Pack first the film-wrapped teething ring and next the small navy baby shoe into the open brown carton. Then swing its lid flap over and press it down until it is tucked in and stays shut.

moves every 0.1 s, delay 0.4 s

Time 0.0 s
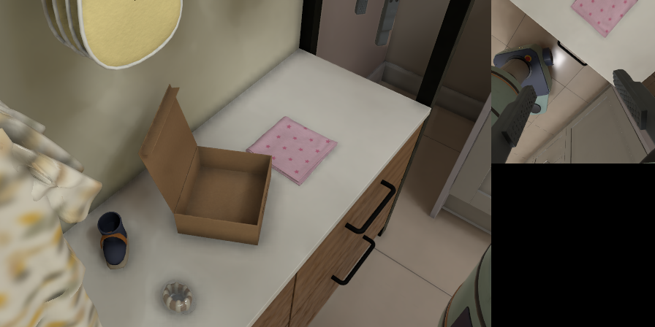C549 R543610412500600500482500598080e590511340

hold
R497503496500501500500
R491508491500503500500
R481517481500505500500
R472525472500508500500
R465532463500510500500
R460536458500512500500
R458539456500513500500
R456540455500513500500
R456540455500513500500
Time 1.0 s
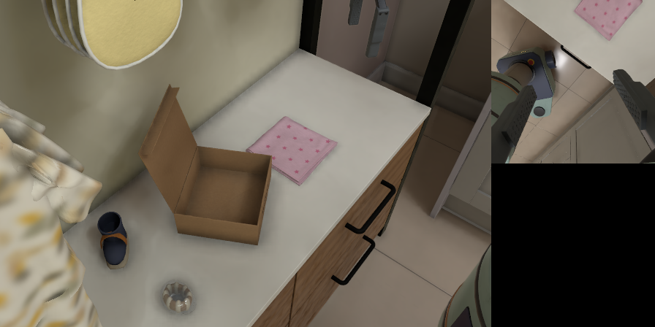C549 R538614407500600500486500599080e588511339

R456540454500513500500
R456540455500513501500
R456540455500513501500
R456540455500513501500
R456540454500513500500
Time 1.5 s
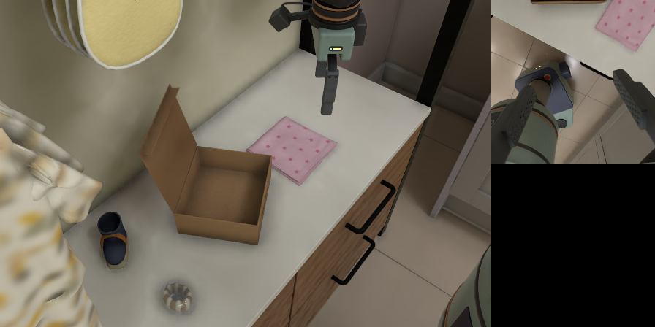C549 R522630390501600500503500600080e579514339

R456539454500513500500
R457540455500513500500
R456539455500513501500
R456540455500513501500
R456540455500513501500
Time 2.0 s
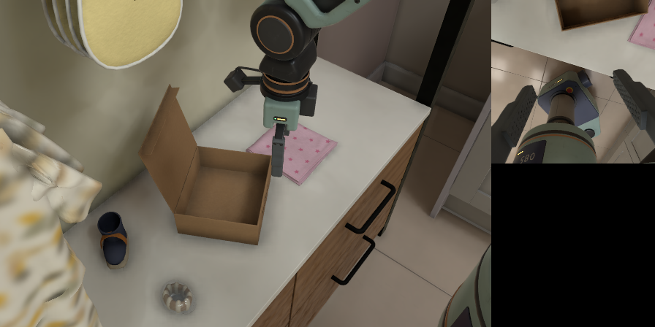C549 R505645373500600500521500598080e564520338

R456540455500513500500
R457542457500514500500
R456544459500514500500
R458547466500515501500
R461549475500515501500
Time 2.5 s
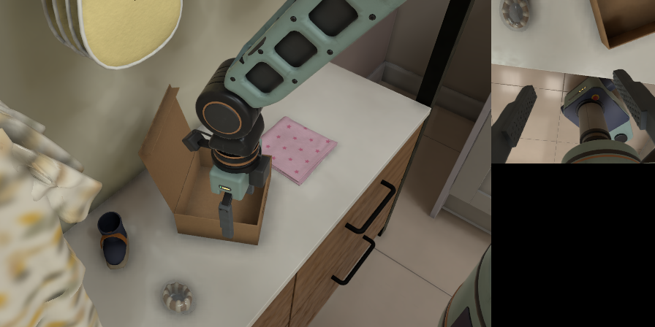C549 R488661355500600500538500593080e546530333

R469546485500514501500
R477538494500512500500
R486526499500508500500
R492514501
R497506500500502501500
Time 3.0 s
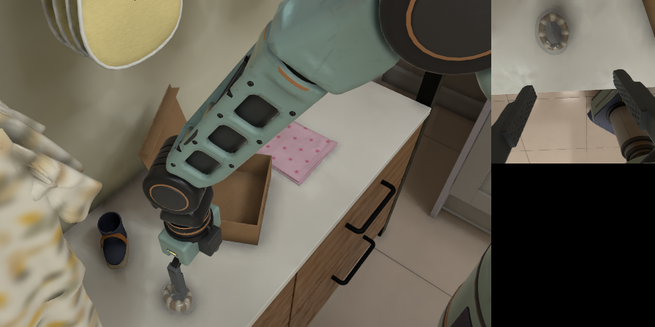C549 R471679340500600500555500583080e529545324

hold
hold
hold
R497506501500500500496
R495513503500500500493
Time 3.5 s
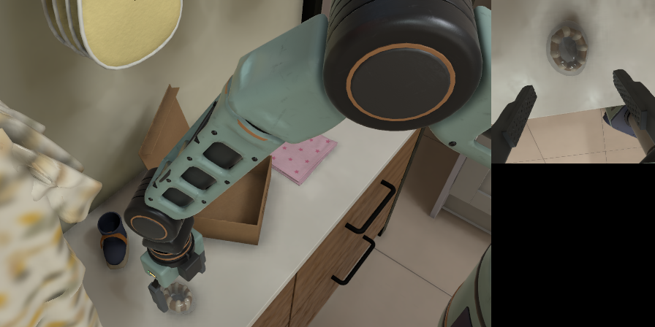C549 R465689338501600500564500577080e522555323

R491525506
R489533507
R490538506
R493539504
R497534503
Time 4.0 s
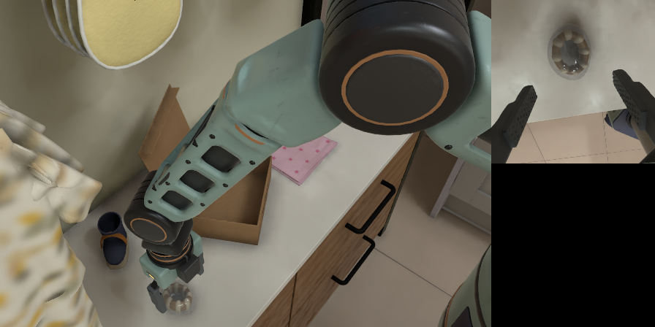C549 R464692339500600500564500577073e521557323

R499527501
R500517501
hold
hold
R500500500500500500480
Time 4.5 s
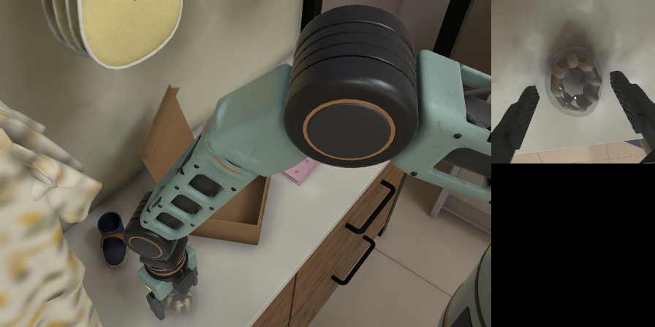C549 R461706341500600500564500577073e516569325

hold
hold
hold
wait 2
R501499500500500500496
hold
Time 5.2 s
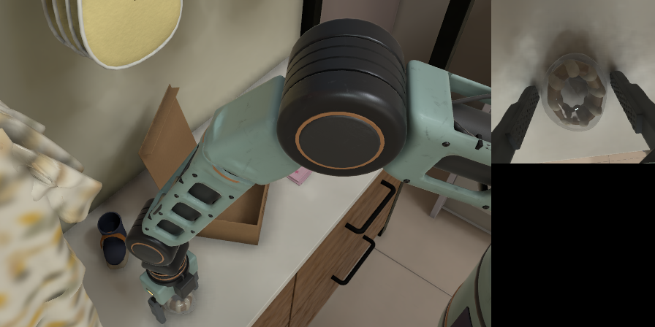C549 R461709341500600500564500577073e514572325

hold
hold
R501490502
R501478504500499500500
R502461507500498500500
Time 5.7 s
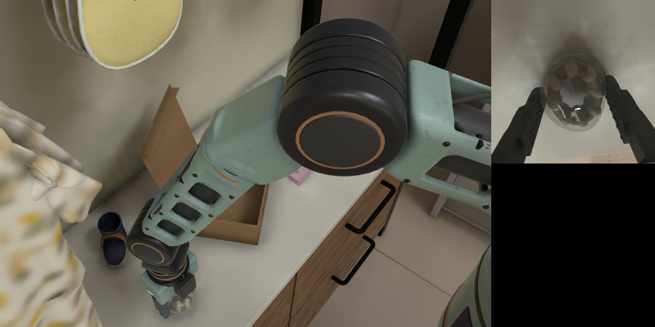C549 R461709341500600500564500577054e514572325

R504448512500496500500
R509442522500494500500
R514444534500492500500
R520458548500489500500
R523472559500487500500
R526486566500486499500
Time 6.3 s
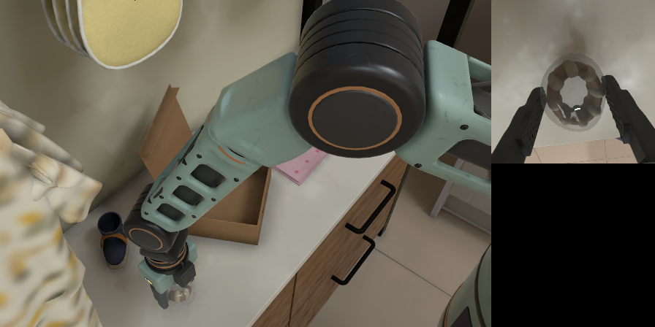C549 R461700343500600500563500578054e517565326

R527493569500485499500
R528497570500485500500
R528498571500485500500e522503550
R528498571500486500500e524505550
R527499570500486500500e524507548
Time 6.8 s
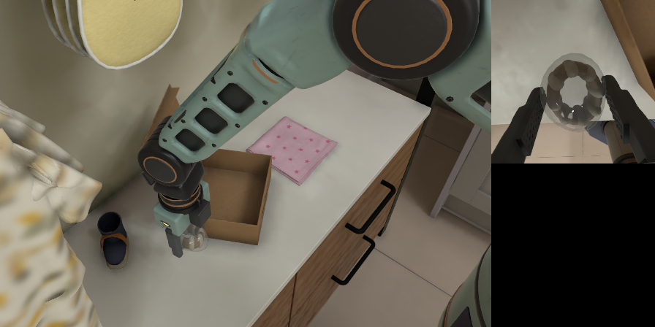C549 R468684361500600500551500586054e527553337

R526501567500486500500
R524504562500486500500
R518511546500489500500
R512515529500492500500
R506514513
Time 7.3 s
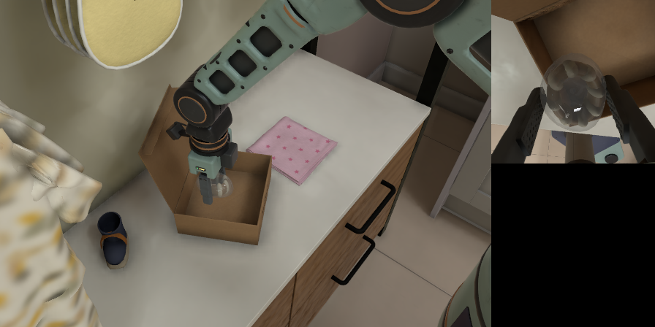C549 R479683388500600500533500594054e535554356

R502508505
hold
hold
hold
R500507500
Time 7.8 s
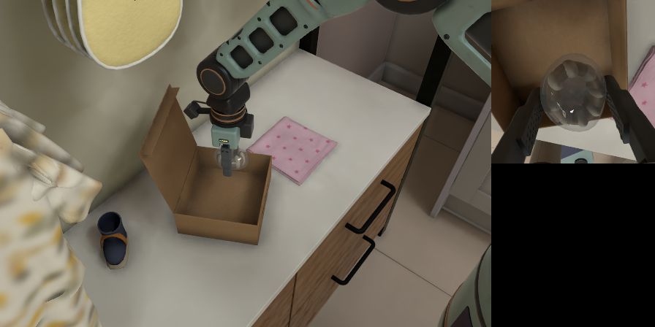C549 R485687405500600500519500598054e540559368

R500515500
R500528500
R500538500
R500542500
R500540499
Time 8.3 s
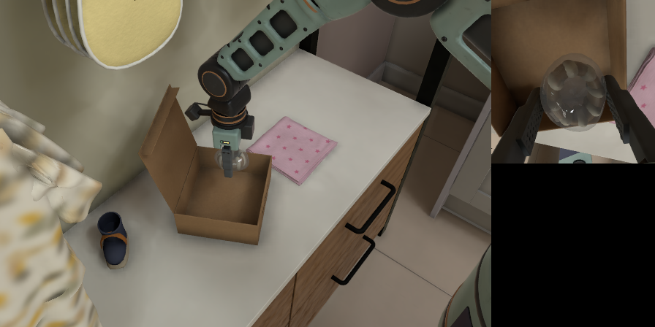C549 R485689406500600500519500598054e540560368

R500532500
R500525499500500500514
R500515500
R500507500
hold
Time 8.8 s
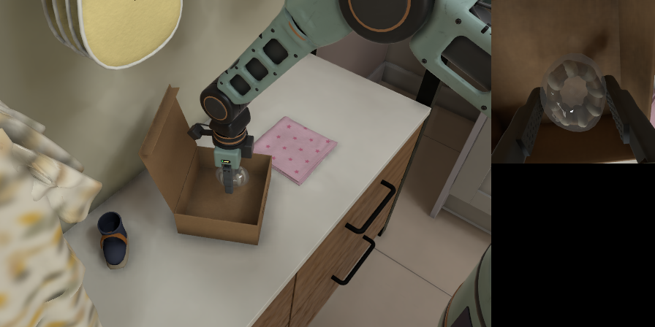C549 R485703406500600500519500598054e536570371

hold
hold
hold
hold
hold
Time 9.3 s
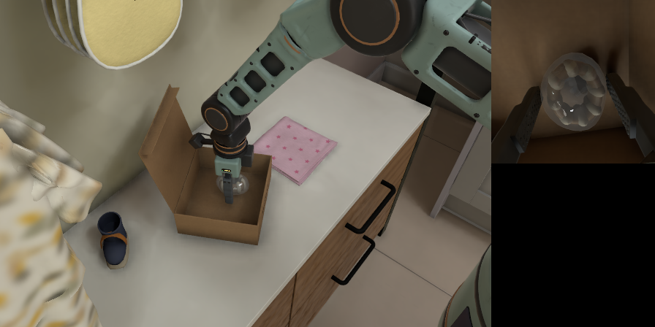C549 R485708406500600500519500598064e535575372

R500490500
R500478500
R500460500
R501446499501500501500
R502439492502501505500
R505441485504503509503
R507458476506507514500
R509475472508510517505
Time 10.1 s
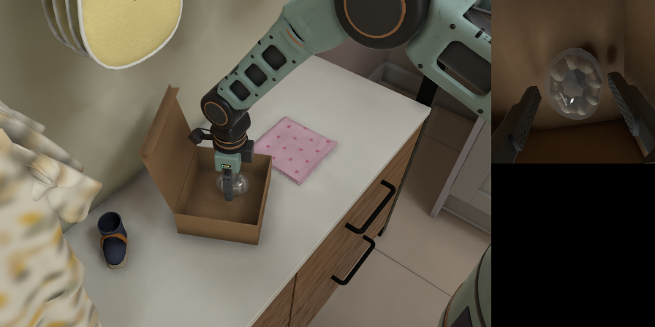C549 R485704406500600500519500598068e536571371

R510490468509512519500
R511495466509512521506
R511497465509511522500
R510497465510511522500
R505497464510510522500
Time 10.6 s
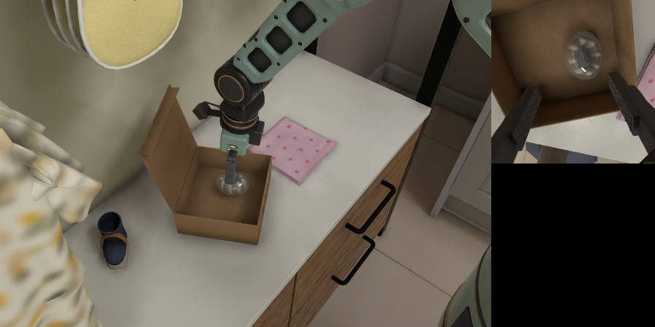C549 R487683400488599506525497597069e544550364

R499497463510508522504
R487498462510506523500
R474499462510504523500
R456501463509502521500
R442502467508499519500
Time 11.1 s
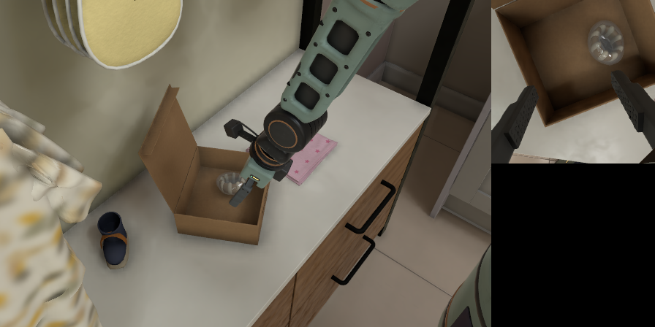C549 R490682386462590522540495591075e546541355

R432504472506497515500
R428506477505496512500
R426507481504497510500
R426509485503499509500
R430514493503500510500e473541489
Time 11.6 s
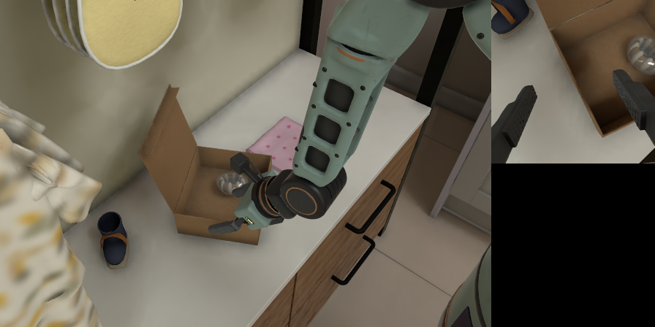C549 R482682373442574534547496588079e536546348

R437520501503502510500e475546496
R451522508503502509500e480544502
R465519511502502507500e485537503
R481512509
R491506505
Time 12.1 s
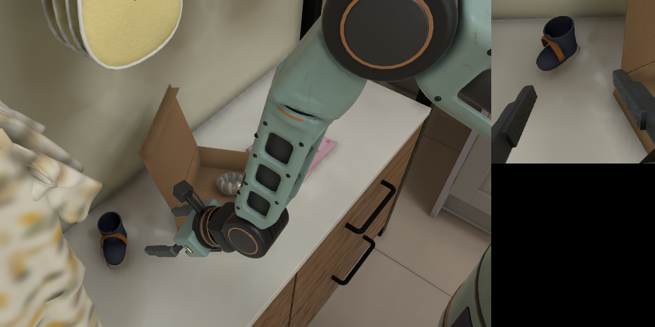C549 R451686365429561536544498590079e524559340

hold
hold
hold
R493503505
R484506509
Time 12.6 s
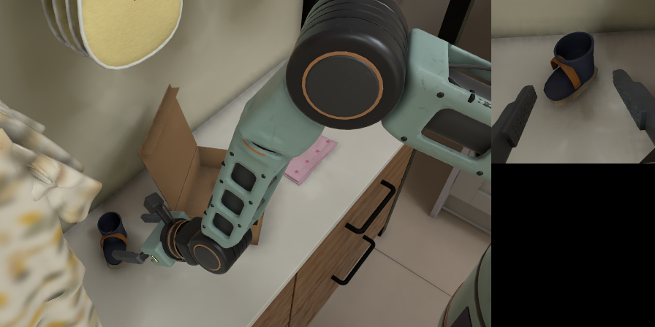C549 R437692367425553539546500589079e518573340

R472511516
R465513519
R466513518
R472511515
R482506509
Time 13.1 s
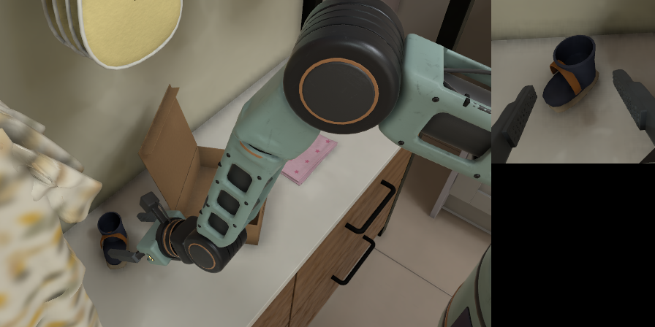C549 R435693368425553539546500589079e517574341

hold
hold
R499499501500500500465
hold
hold
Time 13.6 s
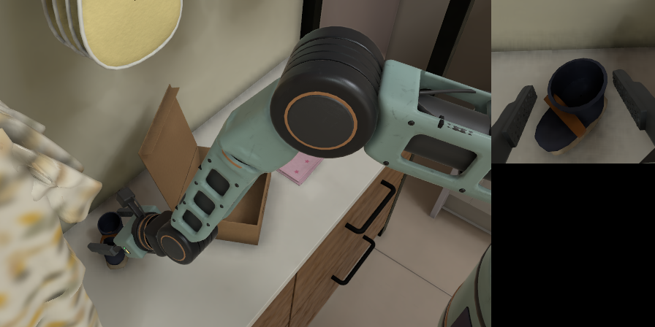C549 R423698375425553539546500589079e515584341

hold
hold
hold
hold
hold
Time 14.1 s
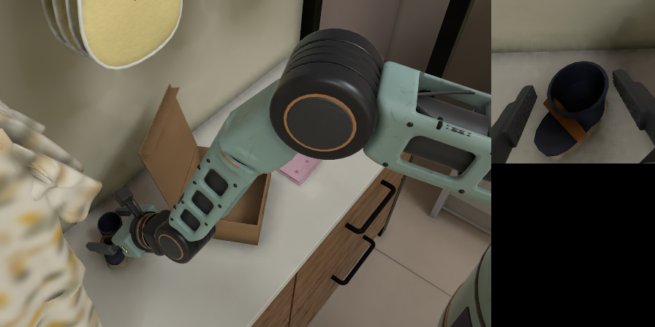C549 R422698375425553539546500589075e515585341

hold
hold
R508495496499500500500
R516490492498501499490
R527487486493503497500
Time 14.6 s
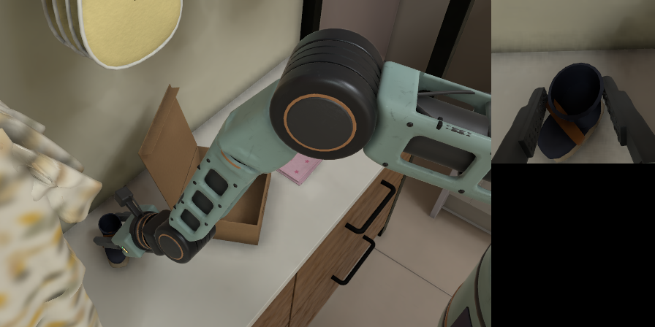C549 R422698375425553539546500589050e515585341

R535488481487505494500
R541490477482506491500
R545491475479506490500
R547491473478506489500
R548490473478506488500
R547490478478507488500
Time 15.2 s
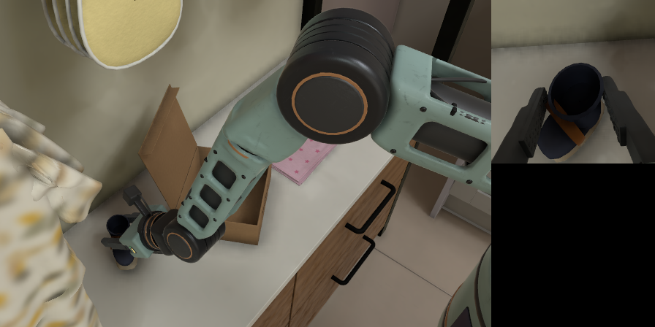C549 R429695372427557538548504587050e517577342

R545491485479509488500
R541492496479511488500
R537492507480513488500
R533492515481514489500
R531493519482515489500
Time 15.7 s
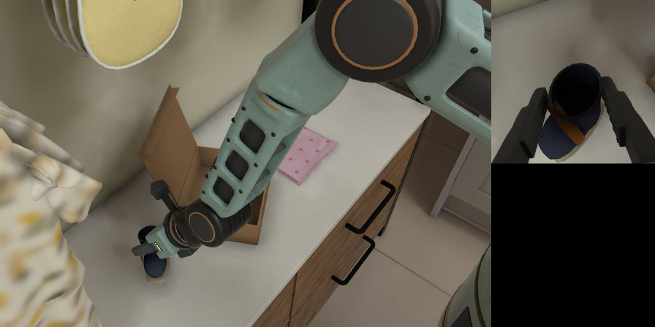C549 R447691362440576525557520579049e525561346

R530493520482515489500
R528492520482515490500
R526492521482516490500
R524492521482516490500
R521492521482516489500
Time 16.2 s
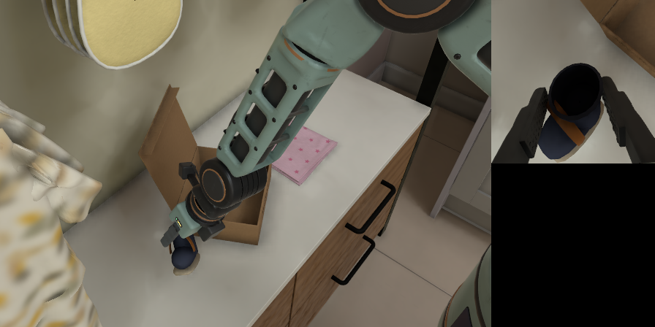C549 R461689364455589512573529562049e533552350

R520492520483515489500
R518492520483515489500
R516492519483515490500
R514492520482515490500
R512492519482515489500
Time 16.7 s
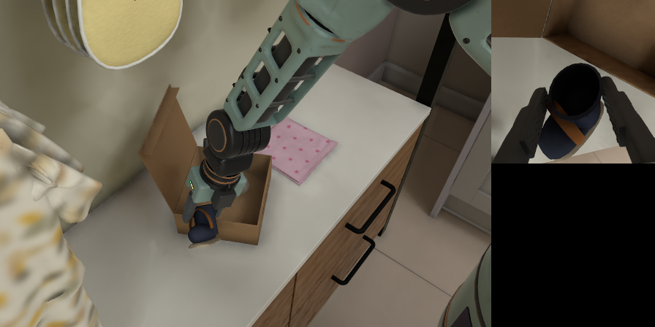C549 R471686372469595497588530537049e536549352

R511493520482514489500
R510493520482514489500
R510493520482514489500
R509494519482513488500
R508500515482512488500
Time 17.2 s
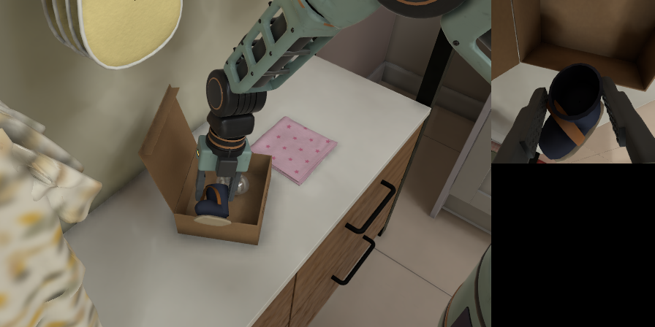C549 R477683379480596481596523514049e536552355

R506507512483511489500
R505514507486509491500
R503517503489506493500
R501513500
hold
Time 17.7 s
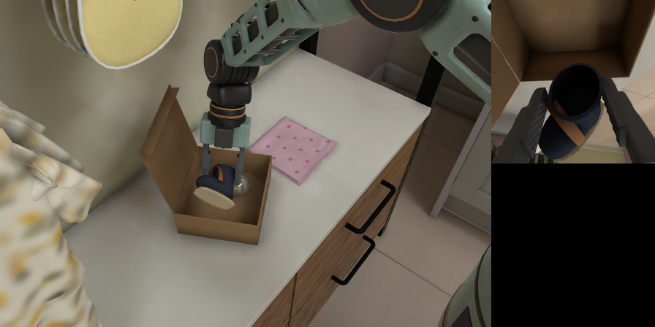C549 R481681387490591459599506490049e535561363

R501503500499501499500
R501500500
hold
hold
R500508500
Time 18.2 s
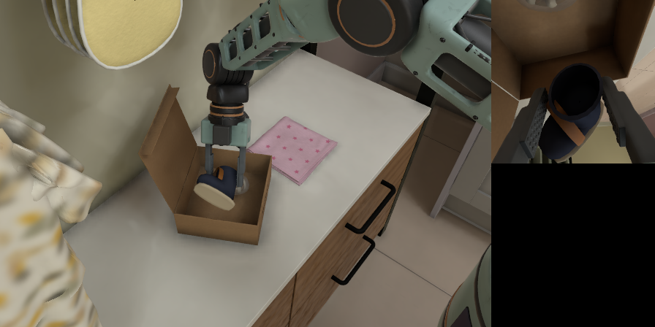C549 R482686389495585447598495482049e534572369

R500519500
R500534500
R500544500
R500543500
R500536500
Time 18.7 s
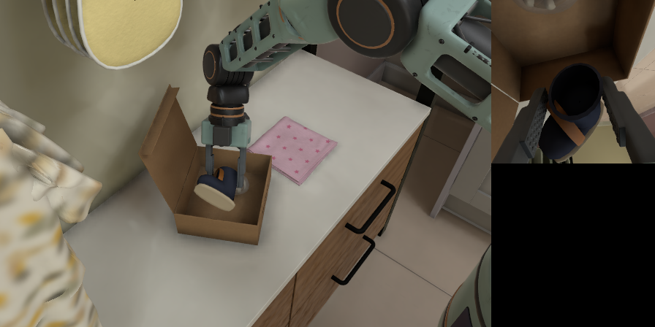C549 R482686389495585447598495481049e534573369

R500522500
R500511500
hold
hold
hold
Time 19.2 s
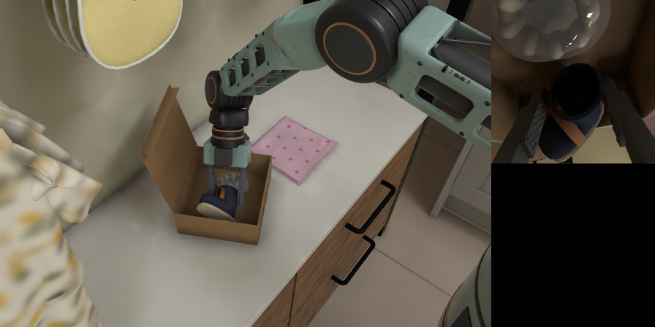C549 R482702389495585447598494481049e531584372

hold
R501502499
R500504500
R500507500
R500507500
R500507500
R500507500500500500516
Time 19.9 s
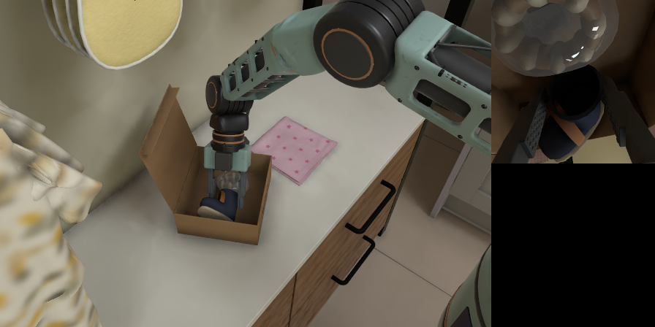C549 R482704389495585447598495481049e531586372

hold
R500499500
hold
hold
hold
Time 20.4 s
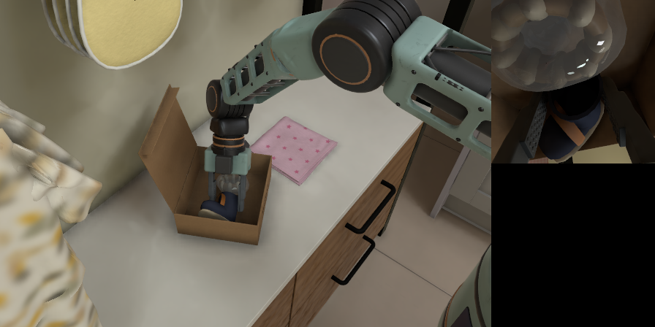C549 R482706389495585447598494481049e531589373

hold
hold
hold
hold
hold
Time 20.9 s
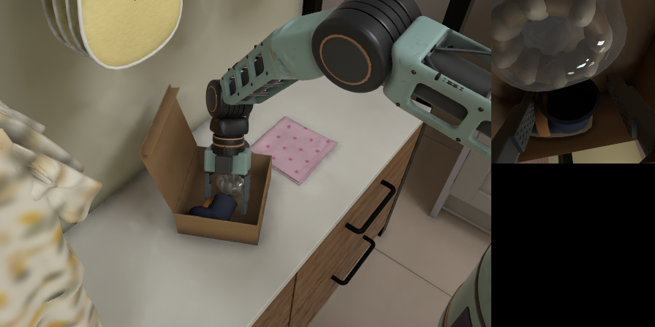C549 R482706389495585447598494481065e531588372

hold
R501491504
R501481509500500500497
R502464516501500502500
R501452520502501504500
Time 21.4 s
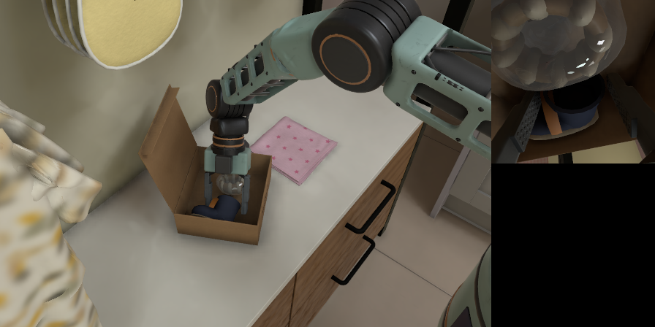C549 R482706389495585447598494481065e531588372

R499448517506503509500
R495449510509504514481
R493455503512505518500
R492459499513505520486
R492461497514505520500
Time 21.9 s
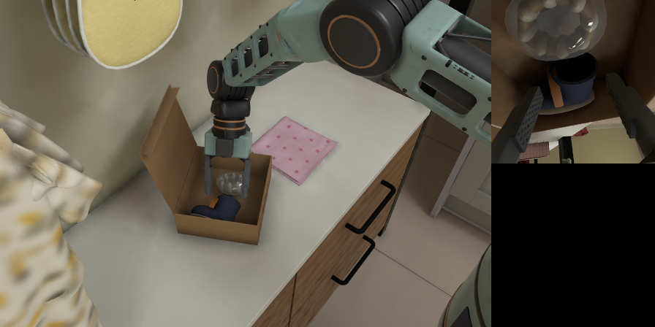C549 R482695394492585448598497481062e533582373

R492462497514506520491
R492462497515506520500
R492462497515506520491
R492461497516506519500
R492461497516506519493
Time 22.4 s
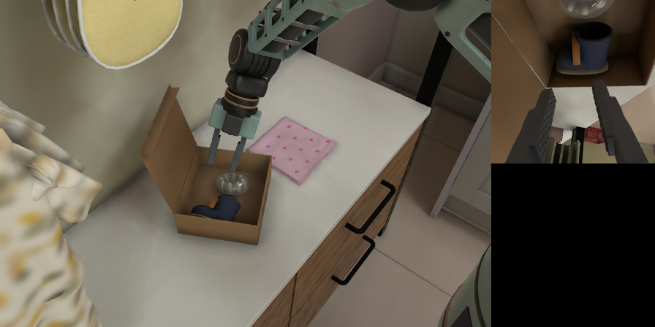C549 R479679395468587464594524476030e542559370

R492463498515506517500
R492466499514506516500
R491470500513505513492e548496526
R488476500511504511500e529498515
R485481501509503508500e503494496
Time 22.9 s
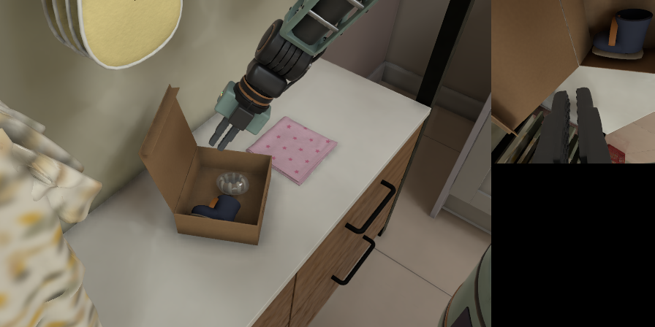C549 R475664394443581485581553477007e558543370

R482485502508502507500
R480485504507503507500
R470484508508503509500
R453484511509504510500
R439487514509504507500
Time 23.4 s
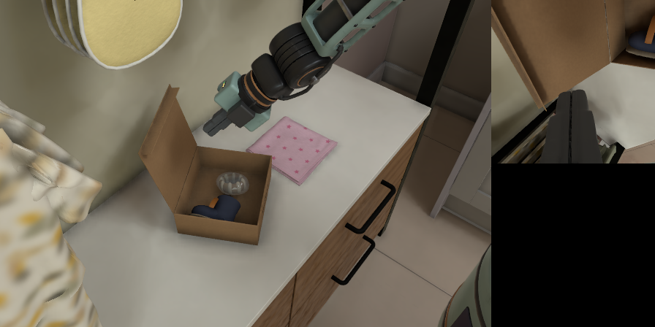C549 R471654393430571501570569481000e573539376

R433493514508504503500e458521487
R440504512505502496500e470530505
R452516509501501490500
R467522507499501487500
R480523507498501488500
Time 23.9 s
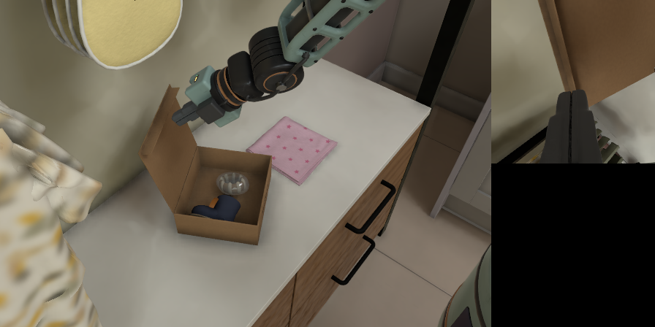C549 R455648397423563511562578487000e560538366

R490516505498501491500
hold
hold
R500501500
hold
